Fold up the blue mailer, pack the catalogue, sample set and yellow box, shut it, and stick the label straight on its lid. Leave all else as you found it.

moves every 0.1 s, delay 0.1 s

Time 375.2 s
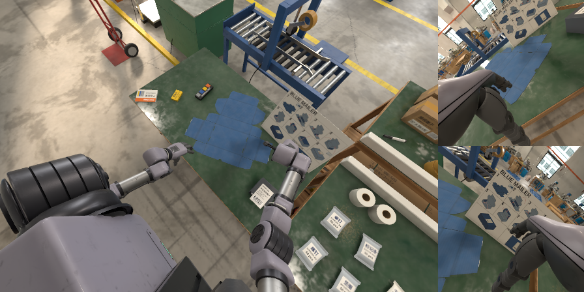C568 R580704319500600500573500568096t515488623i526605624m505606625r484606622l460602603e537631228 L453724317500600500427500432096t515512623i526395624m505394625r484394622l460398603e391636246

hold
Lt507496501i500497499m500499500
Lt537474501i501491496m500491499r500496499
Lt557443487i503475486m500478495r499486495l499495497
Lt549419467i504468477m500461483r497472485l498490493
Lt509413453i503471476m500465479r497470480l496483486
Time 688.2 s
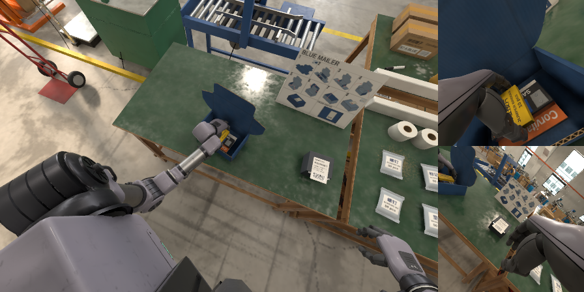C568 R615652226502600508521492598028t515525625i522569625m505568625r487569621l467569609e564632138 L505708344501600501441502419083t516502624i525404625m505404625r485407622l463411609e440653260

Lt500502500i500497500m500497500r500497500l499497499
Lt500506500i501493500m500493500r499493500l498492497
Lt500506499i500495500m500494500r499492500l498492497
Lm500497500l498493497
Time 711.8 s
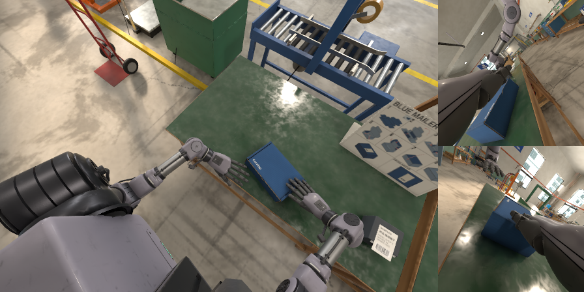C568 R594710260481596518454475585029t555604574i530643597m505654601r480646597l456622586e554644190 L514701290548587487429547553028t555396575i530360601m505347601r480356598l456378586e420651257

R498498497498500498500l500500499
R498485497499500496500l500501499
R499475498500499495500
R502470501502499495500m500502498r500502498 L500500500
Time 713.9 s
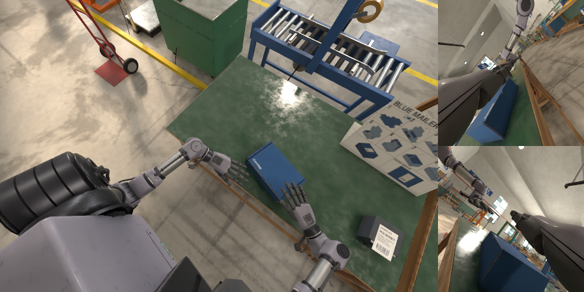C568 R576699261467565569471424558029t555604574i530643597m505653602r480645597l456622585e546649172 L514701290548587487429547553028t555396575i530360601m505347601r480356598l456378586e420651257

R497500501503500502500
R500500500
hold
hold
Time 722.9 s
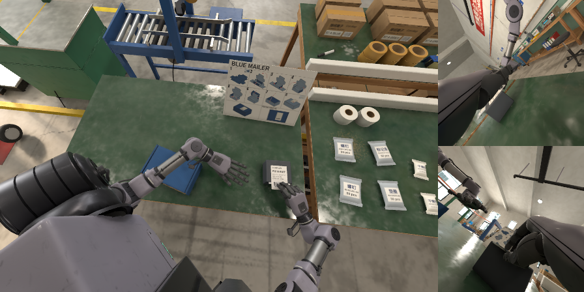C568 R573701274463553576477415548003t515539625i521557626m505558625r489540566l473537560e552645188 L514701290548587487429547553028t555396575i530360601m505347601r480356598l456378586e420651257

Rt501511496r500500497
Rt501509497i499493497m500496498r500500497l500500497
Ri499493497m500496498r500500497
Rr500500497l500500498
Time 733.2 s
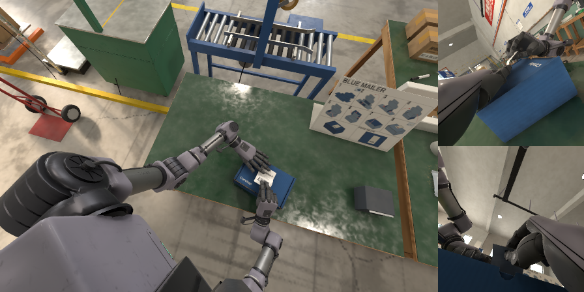C568 R550690277506510599513401509000t515541623i521553625m505553625r488543555l472540550e520653179 L541712304532590469427544552028t555396575i530360601m505347601r480356598l456378586e461648279

L500512501
L499509500i500498497
L499506500i500499498m500501502
Li500499498
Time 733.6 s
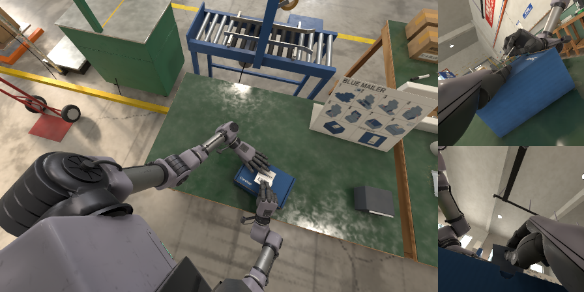C568 R551691277506510599513401509000t515541623i521553625m505553624r488543555l472540550e520653179 L541715304534589469428546552030t555396575i530357598m505345600r480354595l456378586e463647281

R500500500t502509497m500497498 Lr500503503
Rt502507498i500496499 Li500500498r500503504
Rt500502500i500499500m500499500 Li500503502m500501501
Rt500499500i500501500m500500501 Li500500497
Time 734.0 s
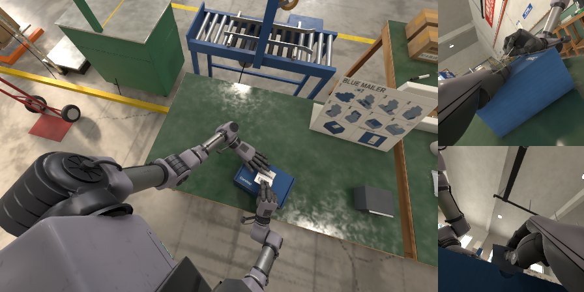C568 R551691277506510599513401509000t515542623i521553625m505553624r488543555l472540550e520653179 L541715304534589469428546552030t555396574i530357597m505345601r480354595l456378586e463647281

Rm500501500 Lt501500500m500502502
Rt500499500i500501500 Li500501499m500503503r500504505
Rt500499500i500501500m500502500 Li500498495
Rt500496500i500503500m500503500 Li500499501m500504504r501505506
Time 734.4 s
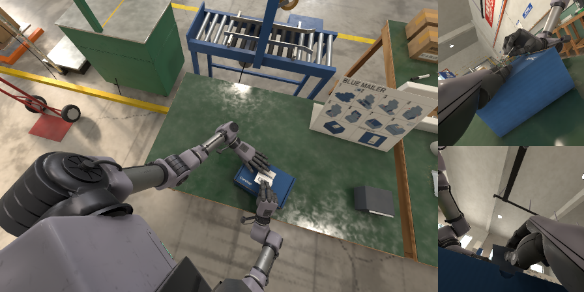C568 R551691277506510599513401509000t515540624i521554626m505554625r488543555l472540550e520653179 L541715304534589469428545552030t557396574i530357595m505345600r480353595l456378586e463647281

Rt500492500i501507500m500506500r500499503l500499503 Li500499501
Rt500491500r500497506l501498505 Li500500502m500504504
Rt500491501r500498507l501498506 Li500502502m500504505r501505505
Rt500492501m500502501r500499506l500499505 Lt499500500
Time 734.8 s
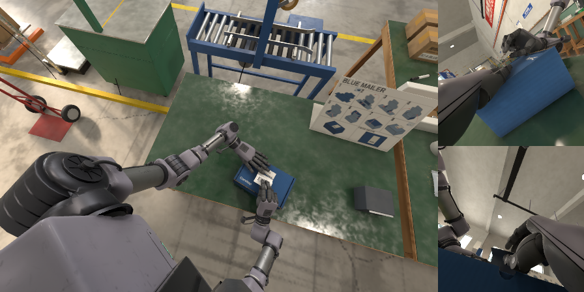C568 R551690277506510599513401509010t515535623i522560625m505559625r488542558l473539553e520653179 L541715304534589469428546552030t556396574i530355595m505346601r480354596l456378586e462647281

Rt500493501r500500505l500500504 Lm500504505
Lr501505505
Lm500504505r501505506
Lt499500500
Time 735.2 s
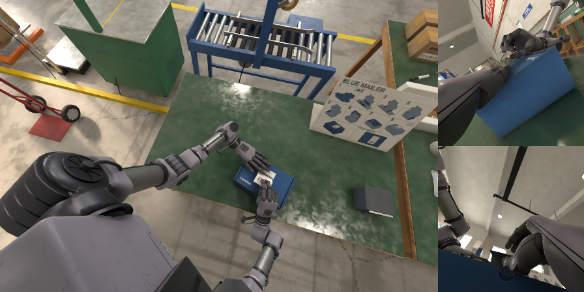C568 R551690277506510599513401509015t515530624i522561626m505561625r489540566l473538559e520654179 L541715305534589469428546552029t554396574i530357596m505346601r480354596l456378586e463647281

R498502498 Lr501506506
R496500493 Lt499500500m500504504
R493498488 Lm500503504r501506506
R494497481t500499501 Lm500504504r501506507
R498497475500500501500 Lt501500500m500504504
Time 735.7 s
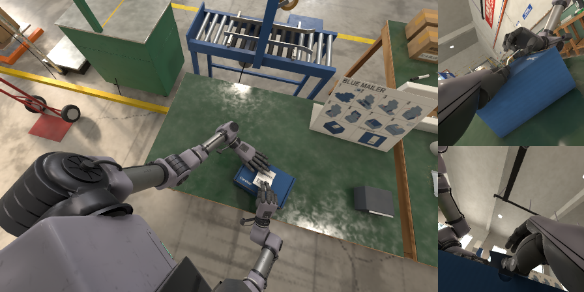C568 R550690275506510599513401510019t515527625i522561626m505561625r489540566l473538559e518654176 L541715305534589469428546552029t552395574i530357596m505346602r480355596l456378586e463647281

R506497465497500503500t500504500 Lt502500500i500499500m500505505
R514494457493500504500t500505499 Li500500501m500504504
R521492454491500505500t500505499 L498505499t502501501
R521492457491500506500 Lt503501501i500501501
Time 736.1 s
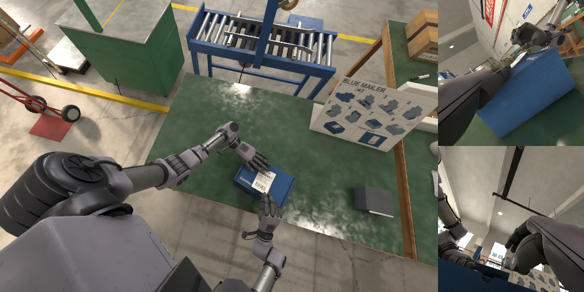C568 R552688260505516599516403515017t515529625i522561626m505561625r489540566l473538559e514653160 L541715304534589469428546552029t554395574i530356596m505346602r480354596l456378586e463647281

R513494475 Lr501507508
R504498492499501501500
Lt502501500
R499500500 Lt501500500m500504505r501507507
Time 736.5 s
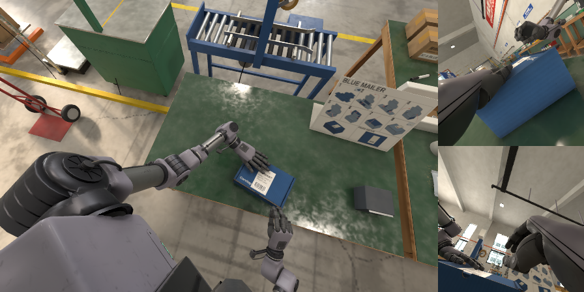C568 R558686249504525597522405523014t515532624i522561626m505561625r489540566l473538559e515650147 L541715304534589469428546552030t557397575i530357597m505347602r480355597l456378586e462647281

Rt500498500i500502500m500502500 L498503499t499500500
R499499500t500497500i500503500m500503500 L498491499t498499500
R499497500t500499500i500502500m500501500 L498480496t499500500m500504504r501507507
R499496500t500496500i500504500m500504500 L497481482502498502500t498499500m500500499
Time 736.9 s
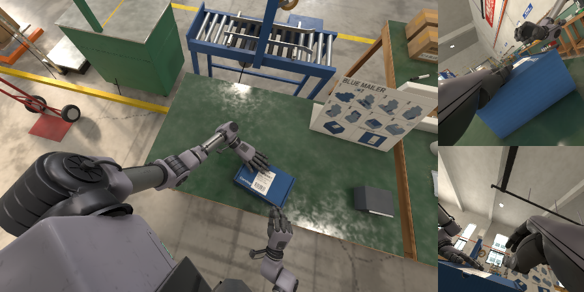C568 R558686249505525597522405523017t515531624i522563626m505563625r489540566l473538559e515650147 L541713304534589469428545552029t558397575i530357597m505349605r480358600l456378586e461648280

R500496500t500499500i500501500m500501500 L497489470503496500500m500497496r500496496
R501497499t500496500i500504500m500504500 L497499471503496500500m500496496r499494494
R500496500t500499500i500501500m500501500 L497507480
R500495501t500496500i500504500m500504500 L499512492
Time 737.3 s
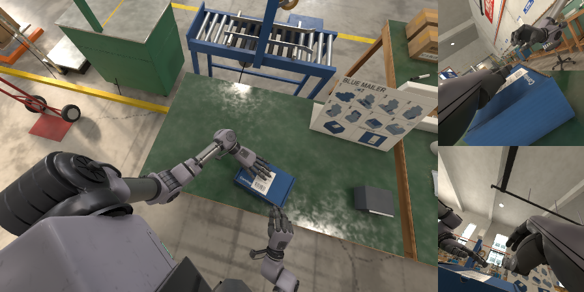C568 R558684249505525597522405523022t515528624i522565626m505565625r489540566l473538559e514649146 L540707296534590473425543551029t556396575i530357597m505348603r480359602l456378586e455652266

R500496501t500499500i500501500m500501500 L500514498r500499499
R500497500t500496500i500504500m500504500 L500515500
R501496500t500499500i500501500m500501500 L500515500
R500496500t500496500i500504500m500504500 L499509500
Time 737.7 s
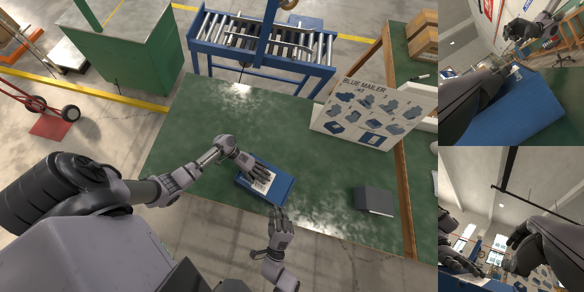C568 R558682249505525597522405523028t515525624i522569626m505569626r489540566l473538559e514649145 L540714292534591474425542550030t556396575i530357597m505346602r480355597l456378586e456652265

R500496500t500499500i500501500m500501500 Lm500501501
R500496500t500496500i500504500m500504500
R500497500t500493500i501506500m500506500 Lr500503503
Rt500490500i501509500m500509500 Li500502502m500503503r500503504l500502502
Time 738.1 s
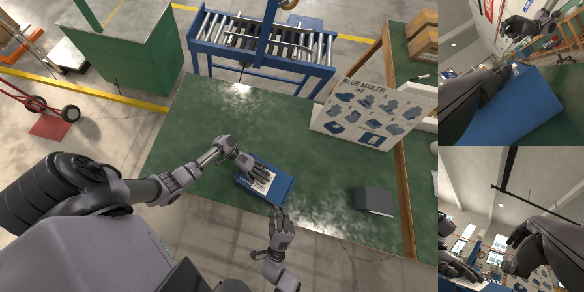C568 R558680249505525597522405523034t515522624i523572626m505572626r489540566l473538559e513649144 L540715293535590474426544551031t556396574i530356596m505345600r480353595l455377584e456652266

Rt500492500i501507500m500508500 Lr500504504l501502503
Lm500503504r500504505
Li500502502m500503504l501503503
Ri500501500 L499502500r501504505l500501501
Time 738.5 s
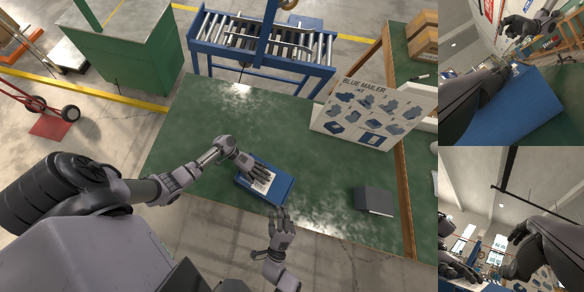C568 R558680249505525597522405523052t515513624i524581626m505581626r489540566l473538559e513649144 L540715292536590474426544551030t556396574i530356596m505345600r480354596l455377584e456652266

L499490500i500502503l500502502
L497476500500499502500m500503504l501502503
R500499500 L489468502501497502500i500500501m500501501r500501501l500501501
L478470504501496502500i500499499m500499499r500498498l500499499
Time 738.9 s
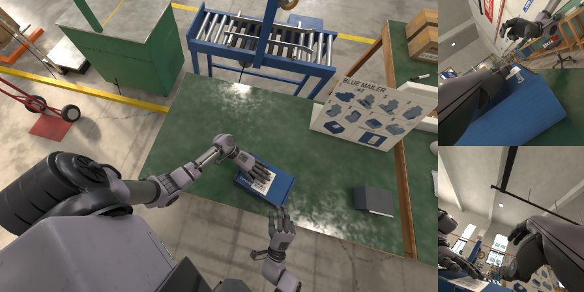C568 R558680249505525597522405523054t515512624i524582626m505582626r489540566l473538559e513649144 L539710293535590475425543550028t556396574i530358598m505348604r480358600l456379586e454652264

R499500500 L465478507501494502500m500498498r500498497
L455484510501492502500i500498497
L452487510501492502500i500498498m500500499
L452487510501492502500
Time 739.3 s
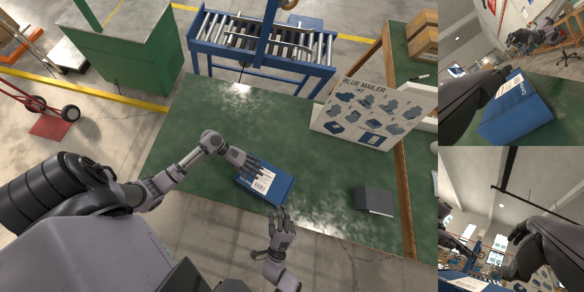C568 R558680249504525597522405523054t515512624i524582626m505582626r489540566l473538559e513649144 L525699296534592480419539544029t556396574i530358599m505346602r480356598l456378585e437653261

L453487510501492502500
L451487510501491502500i500499498m500501500
L451487510501491502500m500501500
L456488509501493501500i500501500m500496495
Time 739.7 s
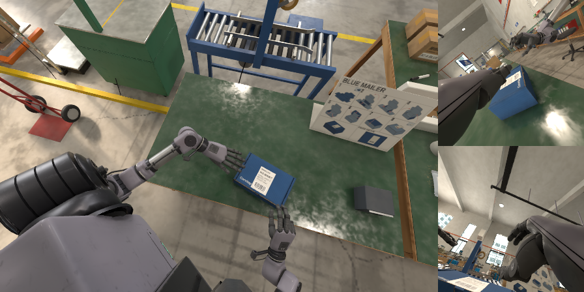C568 R558680249504525597522405523055t515512624i524582626m505582626r489540566l473538559e513649144 L504694300533593486413536534028t556396574i530356596m505350607r480356597l456378585e409646265

L473492505501496501500i500501501
hold
hold
Lm500497496
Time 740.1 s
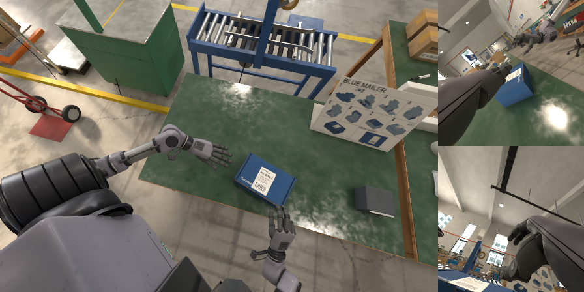C568 R558680249504525597522405523055t515512624i524582626m505582626r489540566l473538559e513649143 L492690303532594490410534528028t556396574i530357596m505350606r480356597l456378585e392635271

L501501500m500501500
L514507494500503499500
L528512486499506498500m500496495
L536514482498507498500
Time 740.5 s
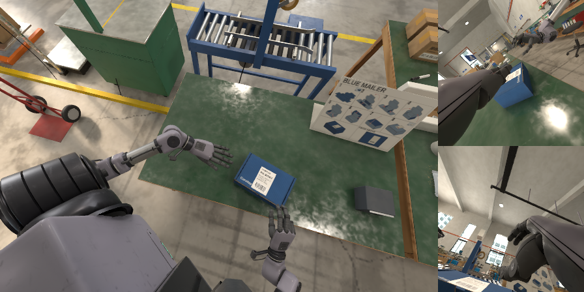C568 R558680249505525597522405523055t515512624i524582626m505582626r489540566l473538559e513649143 L495691302533594489411534530027t556396574i530357597m505352609r480356597l456378585e396638268

L535514483499507498500
L534514484499507499500
L535514483498507499500m500501500
L535513483499507498500
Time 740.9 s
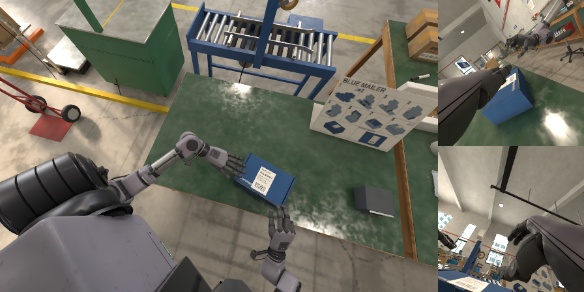C568 R558680249505525597522405523055t515512624i524582626m505582626r489540566l473538559e513649144 L510698294534593483416538538028t556396574i530357597m505349606r480356597l456378585e418650258

L534514484499507498500m500496495
L534514483499507498500m500494493
L532514484499507499500
L523515489499505499500
